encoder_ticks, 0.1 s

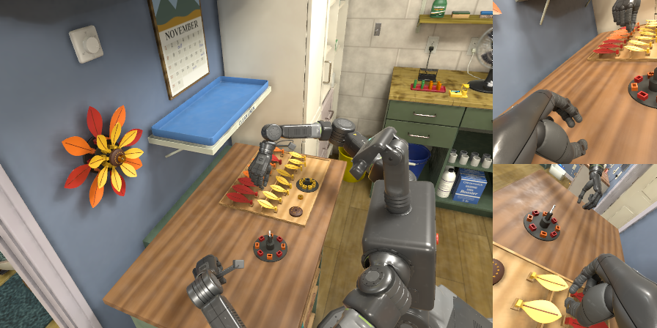R joints 112 46 -89 84 121 -72 -46, 558 -171 102, 0 -1 -100, 13 99 -1, 0, tips 16 35 123, 17 57 123, 6 44 73, -10 41 65, -21 39 59. L joints 66 63 -39 100 102 -65 -6, 533 248 63, -8 -37 -93, -78 60 -17, 26, tips 15 -26 124, 24 -68 126, 6 -67 125, -10 -40 66, -21 -39 60. Torso joints 146. Base. Camera 145 752 920, 38 -73 -57, -90 -42 -6
3327,2575,1038,3007,3430,1226,1526,0,16,35,123,17,57,123,6,44,73,-10,41,65,-21,39,59,2800,2763,1603,3185,3212,1304,1977,26,15,-26,124,24,-68,126,6,-67,125,-10,-40,66,-21,-39,60,146,0,0,2048

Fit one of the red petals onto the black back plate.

3302,2519,1047,2933,3440,1201,1456,8,15,30,124,15,64,126,6,44,74,-10,40,66,-21,39,60,2800,2763,1603,3185,3212,1304,1977,26,15,-26,124,24,-68,126,6,-68,125,-10,-40,67,-21,-39,60,146,0,0,2048
